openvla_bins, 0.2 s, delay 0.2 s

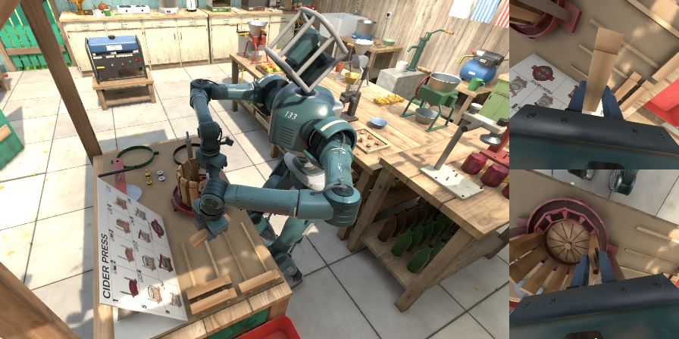R -159 34 1002, -3 77 64, 82 38 -42, 19. L -147 192 802, -24 64 73, 64 67 -38, 29. Base. Camera 846, 5 -77 -64

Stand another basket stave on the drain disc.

118 99 117 114 136 117 62 140 90 146 150 104 108 46 128 128 128
